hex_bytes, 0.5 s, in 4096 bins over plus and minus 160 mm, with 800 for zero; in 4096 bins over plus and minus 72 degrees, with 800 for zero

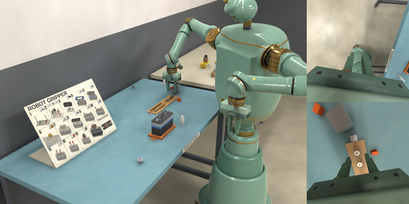R 104 782 1923, 0 100 1, 87 1 -50, 42. L 318 659 1166, -1 100 0, -76 0 65, 23. Base. Camera 845, -1 41 91, 100 2 0

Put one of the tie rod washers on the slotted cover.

80D7DF8F28008008009EB800800800800800800CB0800800800
